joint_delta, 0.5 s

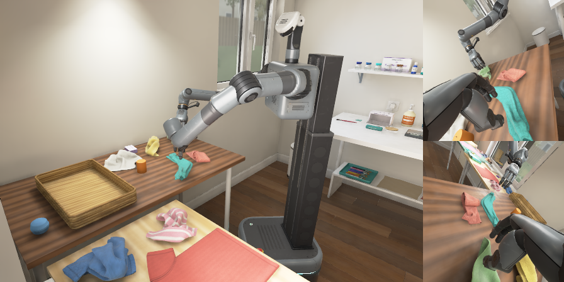R joints 28 46 -18 83 84 -80 -62, 584 -282 841, 0 1 -100, 22 98 1, 40, tips 17 18 124, 26 76 124, 6 75 125, -15 75 121. L joints 84 53 -122 75 2 46 64, 578 109 865, 0 -18 -98, 4 98 -18, 40, tips 17 -18 124, 26 -75 125, 6 -75 125, -15 -76 121. Torso joints 661. Base. Camera 510 1284 1378, -6 -93 -36, -100 6 2

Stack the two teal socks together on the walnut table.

R511528514540522475538500t500500500i500500500m500500500r500500500 L505506502508495499506501t500501500i500500500m500499500r500499500 T461 B500500500
